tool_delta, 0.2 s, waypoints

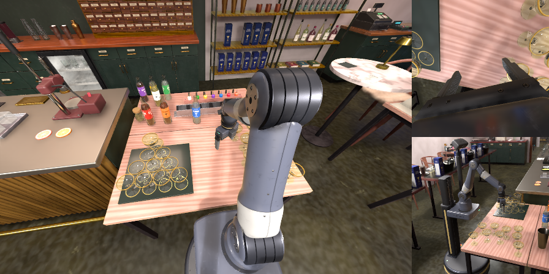R 99 571 480, -2 100 2, 77 1 63, 98. Base. Head -7 48. Camera 777, 0 74 67, 100 0 0

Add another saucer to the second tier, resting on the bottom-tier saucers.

R465540514500499502500 B500500500
